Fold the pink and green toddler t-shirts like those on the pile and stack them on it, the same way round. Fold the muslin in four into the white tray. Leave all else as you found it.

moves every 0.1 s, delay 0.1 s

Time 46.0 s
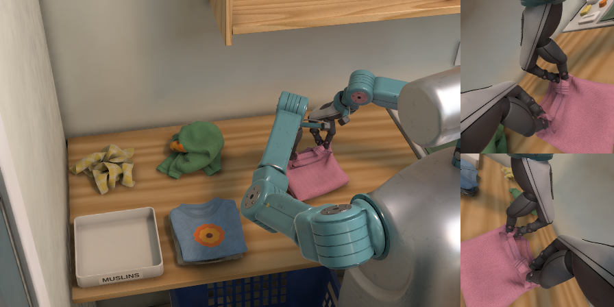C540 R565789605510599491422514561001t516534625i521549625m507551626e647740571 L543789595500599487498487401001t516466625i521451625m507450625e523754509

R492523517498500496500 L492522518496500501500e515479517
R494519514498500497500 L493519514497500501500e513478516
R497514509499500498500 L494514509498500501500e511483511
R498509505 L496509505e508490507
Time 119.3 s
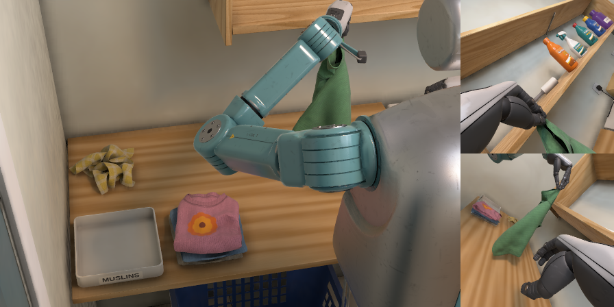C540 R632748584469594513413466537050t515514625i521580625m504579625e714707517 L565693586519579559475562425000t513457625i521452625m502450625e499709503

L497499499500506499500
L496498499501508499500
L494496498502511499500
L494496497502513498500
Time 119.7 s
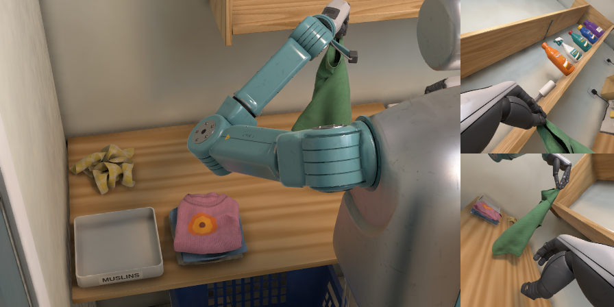C540 R632748584469594513413466537050t515514625i521580625m504579625e714707517 L564692585526578557469563429000t513457625i521452625m502450625e496707501

L493496497502514498500
L494496497502515498500
L494496497502515498500
L494497497502515498500
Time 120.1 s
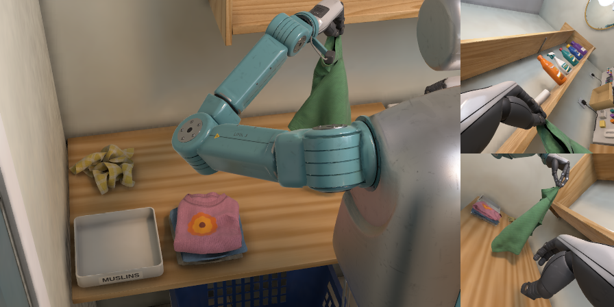C540 R632748584469594513413466537050t515514625i521580625m504579625e714707517 L562690583539575553456566439000t513457625i521452625m502450625e489703496

L493497496502515498500
L493497496502515498500t507470483m503513493
L494497496502515498500
L495497496502515498500
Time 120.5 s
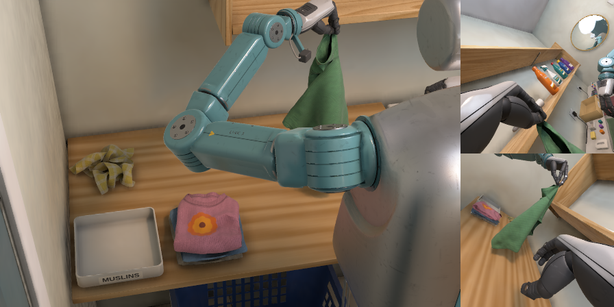C540 R632748584469594513413466537050t515514625i521580625m504579625e714707517 L559689582552573545446569451000t512453623i521453624m502450626e486699494

L496498496501515498500t507471484
L495499496501515498500
L495498496501516498500
L495498495501516498500
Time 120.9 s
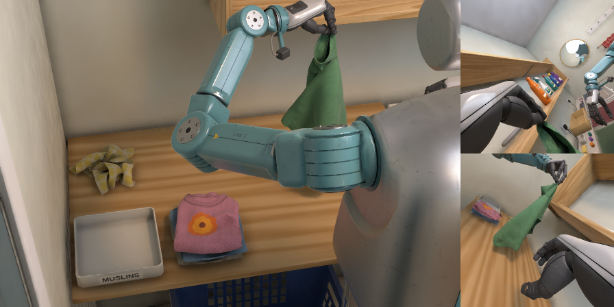C540 R632748584469594513413466537050t515514625i521580625m504579625e714707517 L558688580563570534439571465000t512453623i521453624m502450626e489702497

L495498495501515499500
L495498495500514499500
L496499494500515498500
L496499494500515498500
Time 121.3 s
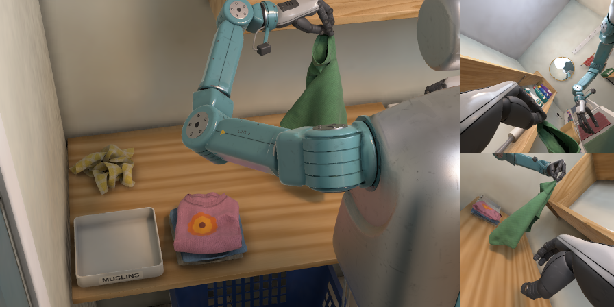C540 R632748584469594513413466537050t515514625i521580625m504579625e714707517 L556687577571568519435573480000t512453623i521453624m502450626e494702502

L496499494501515498500
L496499494500515498500
L496499494500515498500
L496499494500514499500
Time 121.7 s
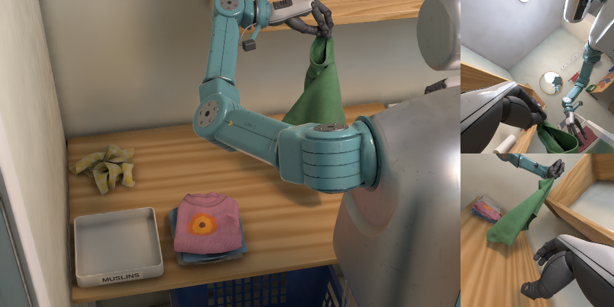C540 R632748584469594513413466537050t515514625i521580625m504579625e714707517 L554687574576565503435576496000t512453623i521454624m503450626e499699508

L497500494500512499500
L498500495500510499500
L498500497500507500500
L499500498500504500500
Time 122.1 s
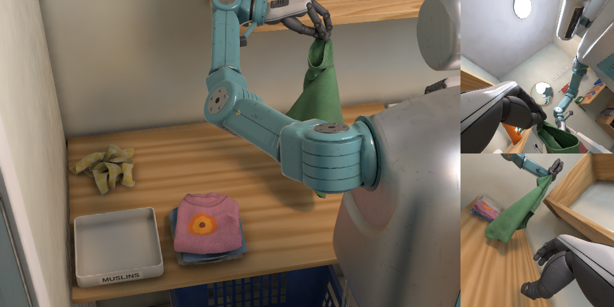C540 R632748584469594513413466537050t515514625i521580625m504579625e714707517 L553687571577564491437577507000t512453623i521454624m503450626e504695513

L500500499500502500500
hold
hold
hold
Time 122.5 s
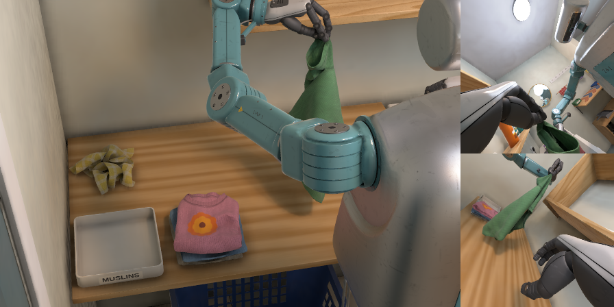C540 R632748584469594513413466537050t515514625i521580625m504579625e714707517 L553687570576564489437577509000t512453623i521454624m503450626e505693514

hold
hold
hold
hold
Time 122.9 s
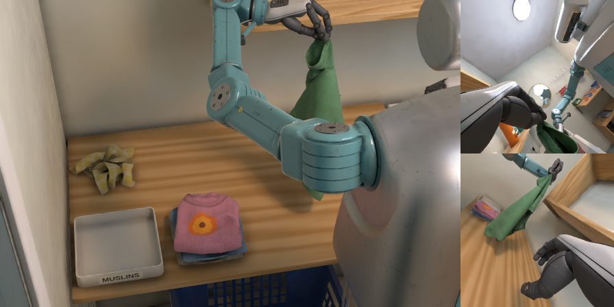C540 R632748584469594513413466537050t515514625i521580625m504579625e714707517 L553687570576564489437577509000t512453623i521454624m503450626e505693514

hold
hold
hold
hold
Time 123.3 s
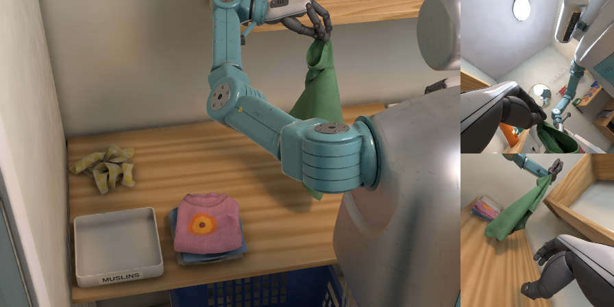C540 R632748584469594513413466537050t515514625i521580625m504579625e714707517 L553687570576564489437577509000t512453623i521454624m503450626e505693514

hold
hold
hold
hold
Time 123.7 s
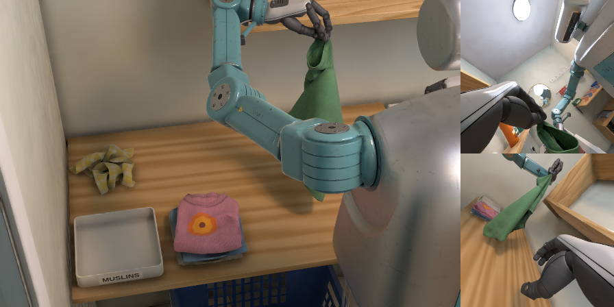C540 R632748584469594513413466537050t515514625i521580625m504579625e714707517 L553687570576564489437577509000t512453623i521454624m503450626e505693514

hold
hold
hold
hold
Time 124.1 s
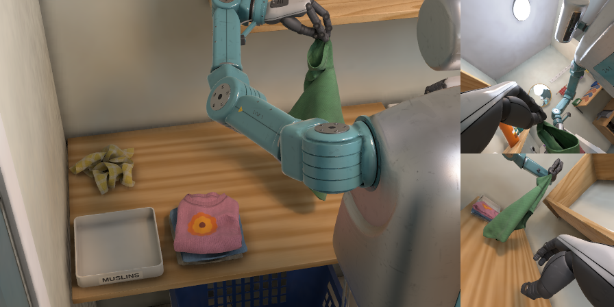C540 R632748584469594513413466537050t515514625i521580625m504579625e714707517 L553687570576564489437577509000t512453623i521454624m503450626e505693514

hold
hold
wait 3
R498499502 L500502497
R496498504500499499500 L501506494e492505493
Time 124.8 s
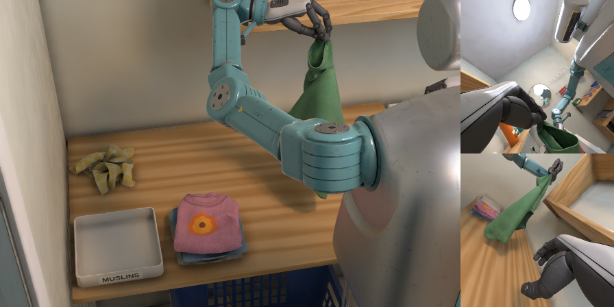C540 R632748584469594513413466537050t515514625i521580625m504579625e714707517 L553687570576564489437577509000t512453623i521454624m503450626e505693514

R493496507499498498500 L501513489e489513488
R491494511499497497500 L501518484
R490493513499496496500 L502521482
R489492514499496496500 L502522482
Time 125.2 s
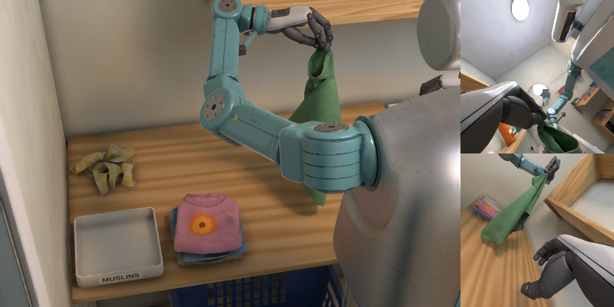C540 R629746587471595512412469535050t515514625i521580625m504579625e711708521 L553692566576564489437577509000t512453623i521454624m503450626e501699510

R488492514499496496500 L502524481
R488493514499496496500 L502524481
R488493513499496496500 L502523481
R489493513499496496500 L503524482
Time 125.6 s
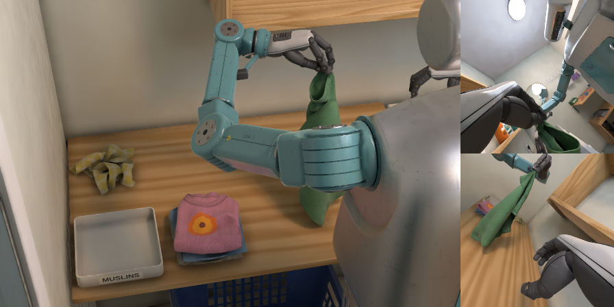C540 R625743593476597508408474529050t515514625i521580625m504579625e703707529 L554702558576564489437577508000t512453623i521454624m503450626e497708502

R489492514499496496500 L502524482
R488492514499496496500 L502524482
R488493513499496496500 L502524483e493511481
R488493513499496496500 L502525483
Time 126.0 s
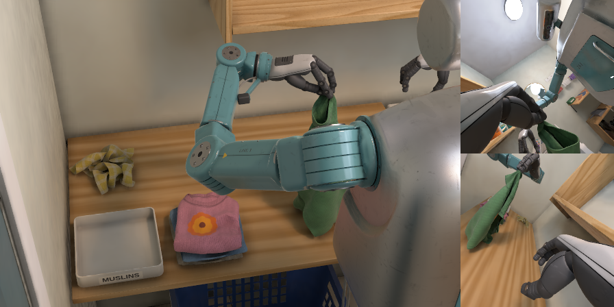C540 R620740599481598505405480524050t515514625i521580625m504579625e694705536 L556712550576564489437577509000t512453623i521454624m503450626e495715493

R489492514499496496500 L502525483
R489492514499496496500 L502525483
R489493513500496496500 L502524484
R489494512500497496500 L502522486
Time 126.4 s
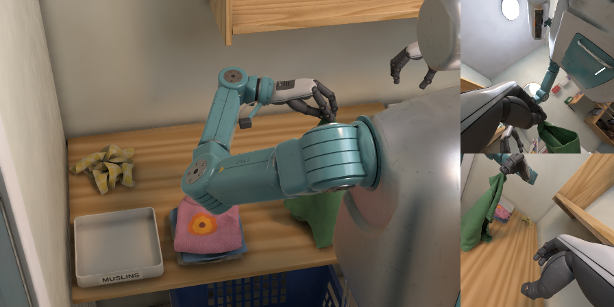C540 R615737604487599502403486518050t515514625i521580625m504579625e684701543 L557722543576564489437577509000t512453623i521454624m503450626e493720485

R492495509499498497500 L501516489
R496497505499498498500 L500510493
R498499502 L500505497
hold
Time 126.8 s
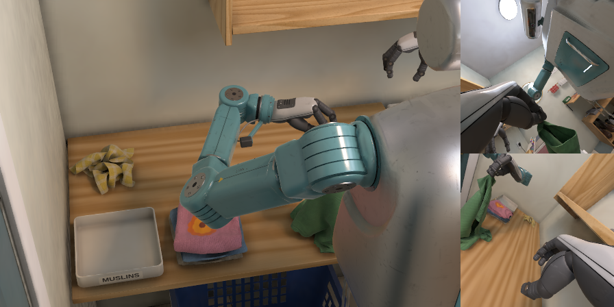C540 R612735608491600501401491514050t515514625i521580625m504579625e676697547 L557730538576564489437577509000t512453623i521454624m503450626e493723480

hold
hold
hold
hold
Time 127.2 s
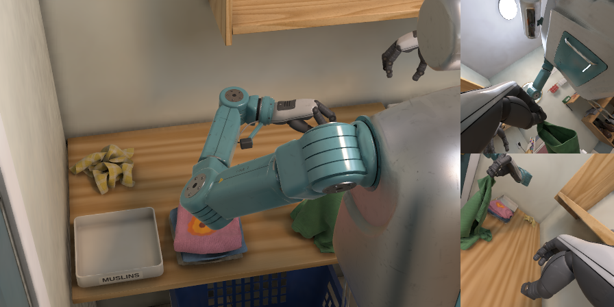C540 R612735608491600501401491514050t515514625i521580625m504579625e675697547 L557730538576564489437577509000t512453623i521454624m503450626e493723480

hold
hold
hold
L499499500
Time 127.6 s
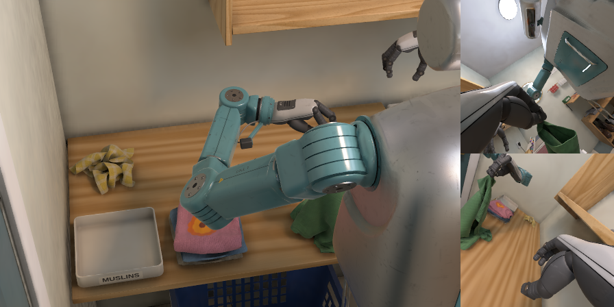C540 R612735608491600501401491514050t515514625i521580625m504579625e675697547 L557730538576564489437577509000t512453623i521454624m503450626e493723480

R500502501
R500504501e498507499 L500499500e497501501
R500507500e498513499 Le497504501
R500510500e499516499 Le497507501
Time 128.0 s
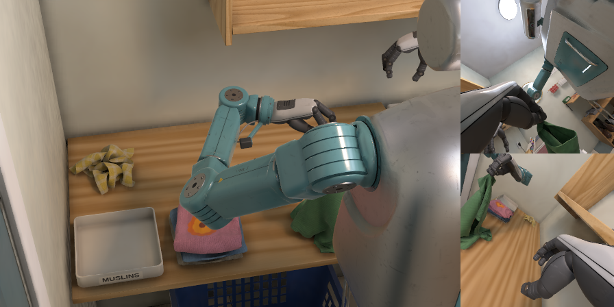C540 R612736608491600501401491514050t515514625i521580625m504579625e675698547 L557730538576564489437577509000t512453623i521454624m503450626e493723480

R500511500e499517500 Le497508502
R500514500e499519500 Le496510502
R500515500e499520500 L500499500e496512502
R500517500e499522500 Le496513503
